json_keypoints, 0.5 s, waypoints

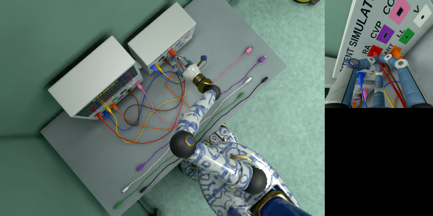R 660 -140 114, 96 -1 -30, -30 0 -96, 1, tips 0 -8 144, 7 3 146, -8 6 146. Base. Camera 454 126 1274, 6 -5 -100, -66 -75 0
{"arm": {"points": [544.9, -139.2, 149.2, 662.7, -140.1, 123.8, 656.4, -140.0, 103.6], "thumb": [0.0, -7.8, 144.2], "index": [6.8, 3.4, 145.8], "middle": [-8.4, 5.7, 146.3]}, "base": [0.0, 0.0, 0.000]}

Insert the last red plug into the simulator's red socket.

{"arm": {"points": [559.0, -137.9, 148.5, 679.1, -138.5, 130.8, 668.1, -138.4, 95.2], "thumb": [0.0, 8.9, 134.2], "index": [-18.1, -10.1, 125.6], "middle": [17.6, -10.7, 125.7]}}
